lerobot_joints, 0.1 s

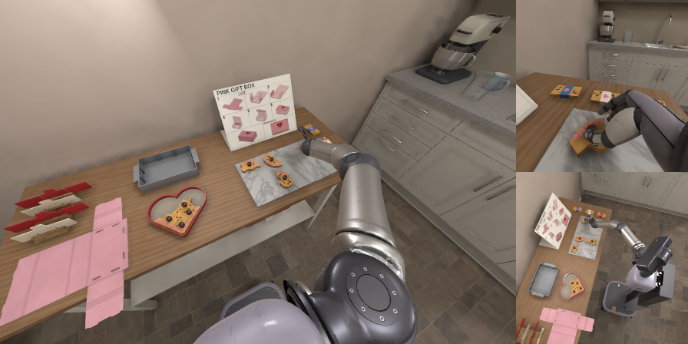R joints 84 53 51 50 42 38 -16, 609 -555 57, 70 -12 -71, -17 -99 0, 21, tips 13 16 105, 13 62 105, 5 37 62, -8 34 55. Torso joints 845. Base. Camera 120 -34 661, 56 -26 -79, -42 -91 0
{"j1.pos": 84.1, "j2.pos": 52.6, "j3.pos": 50.6, "j4.pos": 50.4, "j5.pos": 41.6, "j6.pos": 37.7, "j7.pos": -16.5, "grip.pos": 26, "thumb_x.pos": 12.9, "thumb_y.pos": 16.2, "thumb_z.pos": 104.6, "index_x.pos": 12.5, "index_y.pos": 62.4, "index_z.pos": 105.3, "middle_x.pos": 5.4, "middle_y.pos": 36.9, "middle_z.pos": 62.3, "ring_x.pos": -8.3, "ring_y.pos": 34.2, "ring_z.pos": 55.1, "t1.pos": 845.3, "forward.pos": 0.0, "left.pos": 0.0, "turn_left.pos": 0.0}

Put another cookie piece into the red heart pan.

{"j1.pos": 80.8, "j2.pos": 49.5, "j3.pos": 50.8, "j4.pos": 46.1, "j5.pos": 42.4, "j6.pos": 36.2, "j7.pos": -15.1, "grip.pos": 21, "thumb_x.pos": 12.9, "thumb_y.pos": 19.7, "thumb_z.pos": 104.1, "index_x.pos": 12.5, "index_y.pos": 60.3, "index_z.pos": 105.3, "middle_x.pos": 5.4, "middle_y.pos": 36.8, "middle_z.pos": 61.7, "ring_x.pos": -8.3, "ring_y.pos": 34.2, "ring_z.pos": 55.2, "t1.pos": 845.4, "forward.pos": 0.1, "left.pos": 0.0, "turn_left.pos": 0.0}
